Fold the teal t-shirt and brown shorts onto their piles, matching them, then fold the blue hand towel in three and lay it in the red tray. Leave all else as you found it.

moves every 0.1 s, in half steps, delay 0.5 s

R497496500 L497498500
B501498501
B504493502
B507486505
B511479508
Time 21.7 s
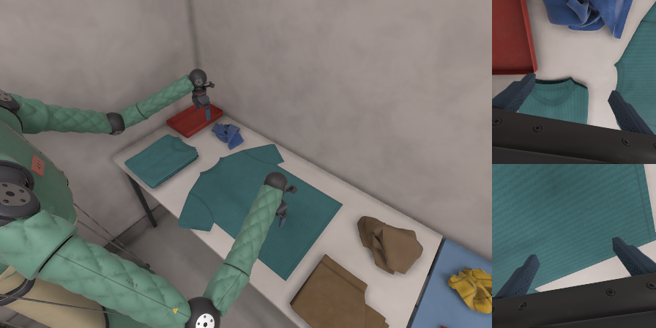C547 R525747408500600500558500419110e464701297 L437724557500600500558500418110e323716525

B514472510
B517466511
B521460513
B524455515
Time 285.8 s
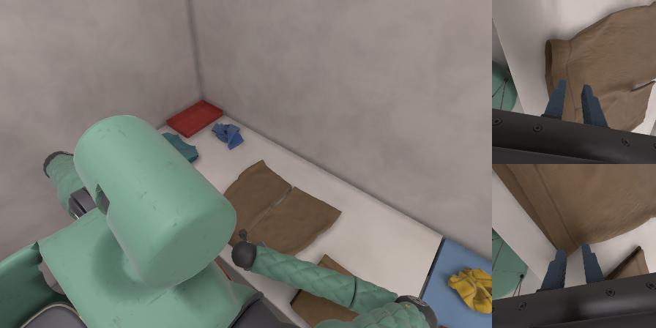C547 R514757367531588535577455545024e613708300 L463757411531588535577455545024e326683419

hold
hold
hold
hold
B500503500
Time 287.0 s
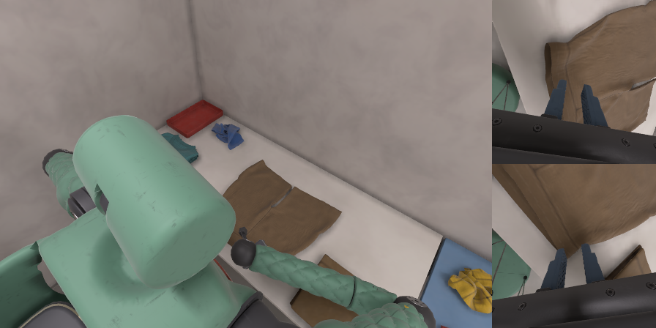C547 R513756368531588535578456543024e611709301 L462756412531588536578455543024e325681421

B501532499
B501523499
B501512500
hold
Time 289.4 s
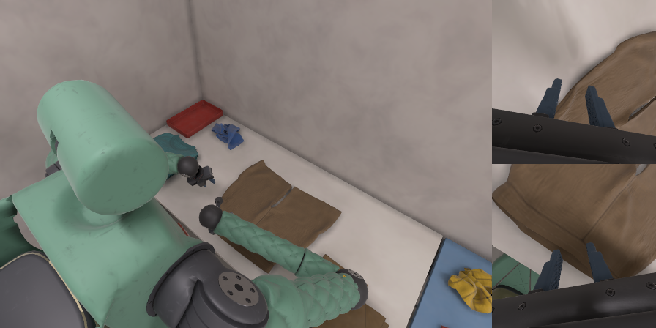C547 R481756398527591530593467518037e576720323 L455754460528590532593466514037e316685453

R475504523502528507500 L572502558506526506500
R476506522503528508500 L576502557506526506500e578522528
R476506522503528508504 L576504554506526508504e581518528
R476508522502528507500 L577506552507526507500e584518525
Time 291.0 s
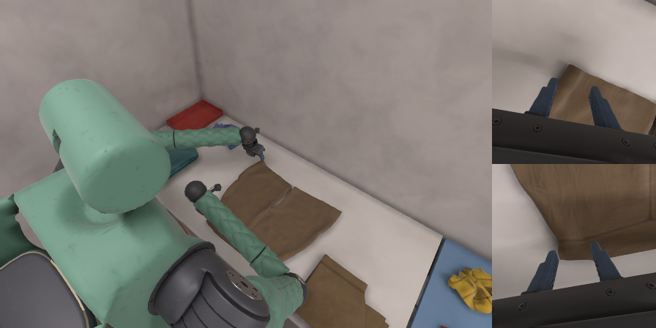C547 R460765421522597513578491438051e535745329 L516763511530593523577491437051e376701472

hold
hold
hold
L499496499
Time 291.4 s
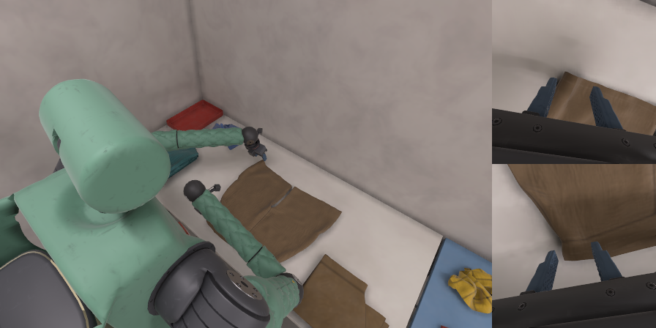C547 R459766422523597512575491435051e533745330 L518765513531592523575491435051e378701472

hold
L499496499
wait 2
R500504497 L499504496
R500512497 L497512494
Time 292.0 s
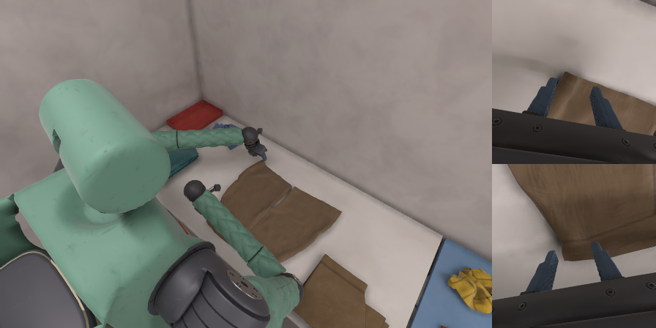C547 R459766422523597512575491435051e533745330 L518765513531592523575491435051e378701472

R500520497 L496522496
R500526497 L496528496e510508496
R500528497 L499530496
R501528499 L499528499
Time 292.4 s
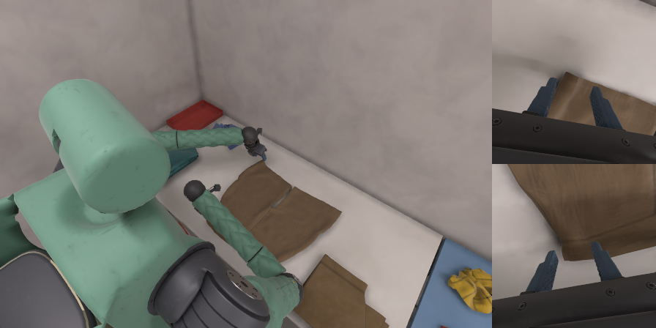C547 R459766422523597512575491435051e533745330 L518765513531592523575491435051e378701472

R501530499 L499532499
R500528497e503500500 L500528497
R500522497 L500522497
R500514497501500501497 L500514497
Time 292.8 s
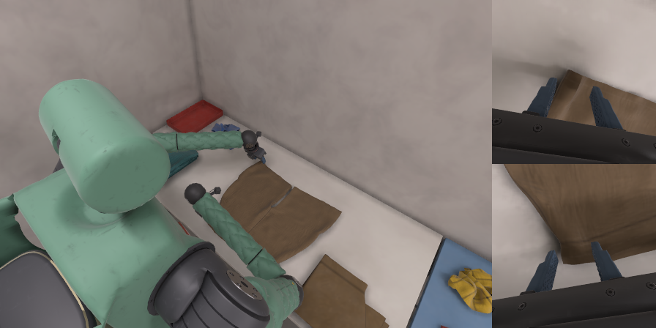C547 R459772422523597512575491435051e533746328 L517771513531592523575491435051e378703471

R500506497 L500506497
hold
hold
hold
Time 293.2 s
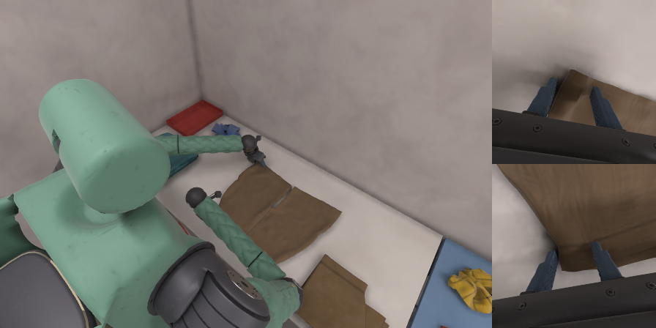C547 R459779422523597512575491435051e533747326 L517778513531592523575491435051e379705469

hold
R503502494499500499493 L501500496500500500490
R504502493499500499490 L503500494500500500482
R507500493499500499490
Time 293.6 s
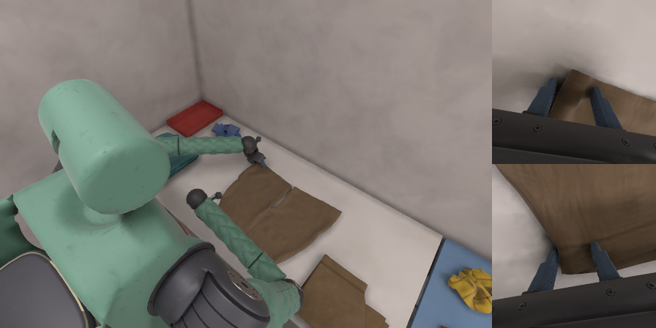C547 R459780422522597513575492435048e533747325 L517779513531592523575492435051e379706469

R508500491499500499490 L504498493499500499490
R508500491500500500492 L506498494
R507500490500500500490 L504498496500500500490
R506500491500500500490 L503498494
R506500491500500500491 L503498494500500500493
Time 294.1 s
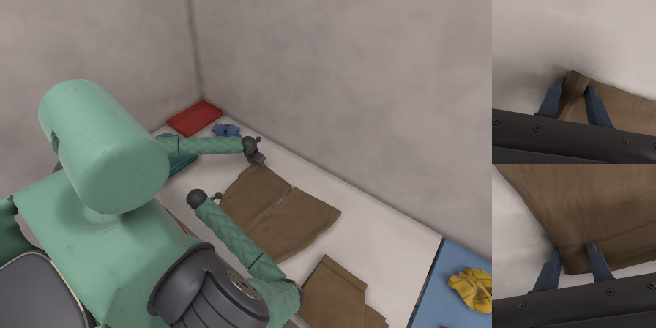C547 R459780422522597513575492435032e533747325 L517779513530592524576492435033e379706469

R507500493500500500493 L503498494500500500493
R508500491500500500495 L503500494
hold
hold
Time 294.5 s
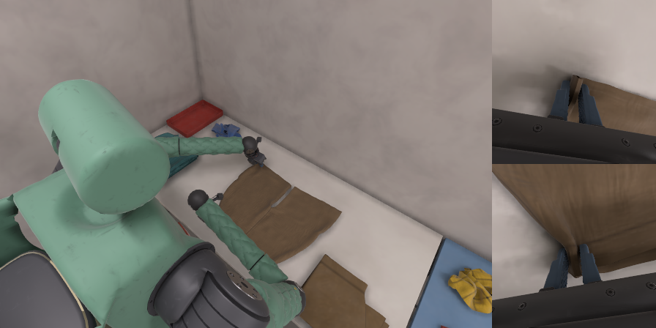C547 R461780420522597512575491435014e534747324 L517779512531592523576491435014e380706469

L500500497500500500495
R501502496500500500490
hold
hold
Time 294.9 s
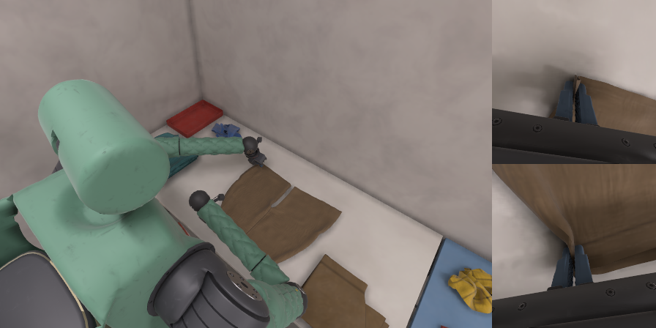C547 R462780419522597512575491435005e536747323 L518779511531592523576491435006e380707468

hold
hold
R501486496501500501500 L503480497503500503500
R503470494504500504500 L506458494504500504500
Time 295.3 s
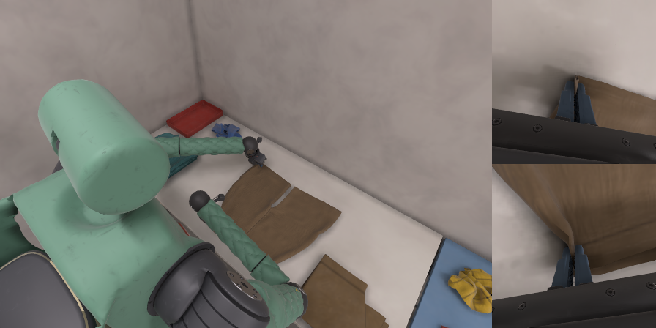C547 R462780419522597513575491435005e536747322 L518779511531592523575491435003e380707468

R506454491507500507500e517494497 L511432488506500506500
R510442487507500510500e524492493 L517416483509500508500e524474521
R515440481510500513500 L526414476510500513500e540474522
R521446478512500514500 L532424470512500514500e553482518
R525450477513500515500 L540428464513500513500e560486513
R526452476513500515500 L543432461513500513500
